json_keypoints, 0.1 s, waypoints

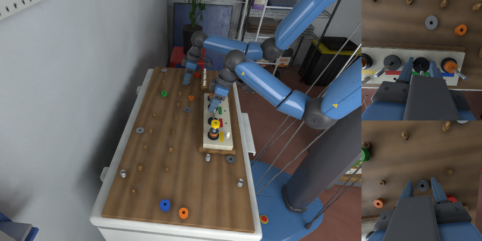R 592 -283 40, 24 0 -97, 1 -100 0, 48. L 458 -35 78, 23 -3 -97, -12 -99 0, 43. Base. Camera 541 684 654, 5 -72 -69, -100 -10 2
{"right": {"points": [563.1, -283.7, 156.5, 591.4, -249.6, 40.0, 591.8, -317.4, 39.9]}, "left": {"points": [430.3, -31.5, 194.8, 454.5, -65.9, 78.1, 462.0, -3.7, 78.1]}, "base": [0.0, 0.0, 0.000]}

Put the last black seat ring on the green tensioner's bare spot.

{"right": {"points": [563.1, -283.9, 150.5, 591.7, -249.2, 34.2, 592.1, -317.0, 33.8]}, "left": {"points": [429.8, -31.6, 184.6, 455.1, -63.1, 68.1, 461.3, -6.5, 68.1]}, "base": [0.2, 0.1, 0.001]}
